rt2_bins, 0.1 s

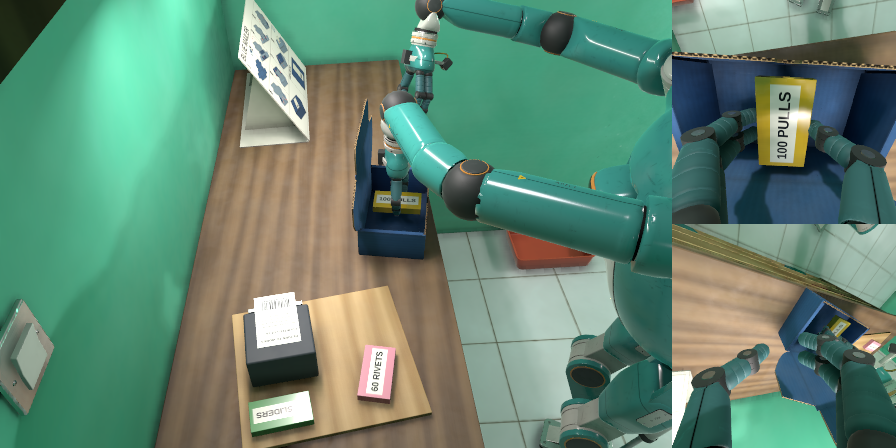R 603 -245 169, 5 46 -89, -70 65 30, 32, tips 0 -25 145, 12 24 146, -12 23 147. L 566 -38 68, 0 -1 -100, -23 97 -1, 50, tips 0 33 145, 12 -34 146, -12 -34 146. Base. Camera 284 903 907, 31 -67 -68, -93 -37 -6

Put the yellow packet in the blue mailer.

0 128 128 128 128 128 128 191 128 128 128 128 128 128 128 128 128 128 128 119 128 128 128 184 128 128 128 128 128 128 128 128 128 128 128 128
